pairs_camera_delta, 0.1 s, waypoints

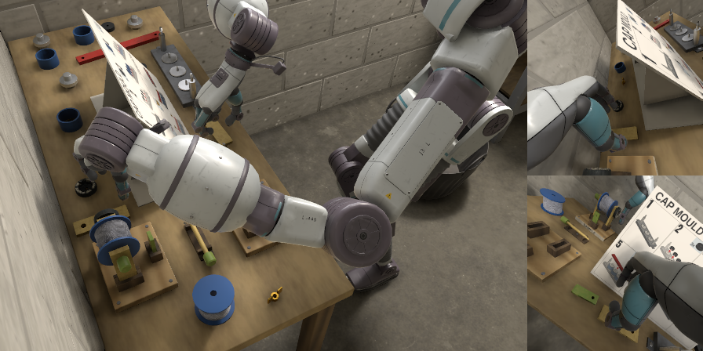R -110 -115 1219, -4 65 76, -80 43 -41, 21, tips 24 29 133, 25 86 135, 9 55 93. L -321 11 1039, -2 64 77, 72 54 -43, 66, tips 21 -15 153, 30 -102 155, 6 -101 154. Base. Camera 933, 3 -64 -76

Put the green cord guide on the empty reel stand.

R: position x=+0 y=+0 z=+0 rotation rx=+0.0 ry=+0.2 rz=+0.1 grip=+1 thumb thumb_x=+0 thumb_y=+1 thumb_z=+0 index index_x=+0 index_y=+1 index_z=+0 middle middle_x=+0 middle_y=+0 middle_z=+1 | L: position x=-45 y=+4 z=+25 rotation rx=-0.2 ry=+0.2 rz=+1.1 grip=-1 thumb thumb_x=+0 thumb_y=-1 thumb_z=+0 index index_x=+0 index_y=+0 index_z=+0 middle middle_x=+0 middle_y=+0 middle_z=+0 | base forward=+0 left=+0 turn_left=+0.0
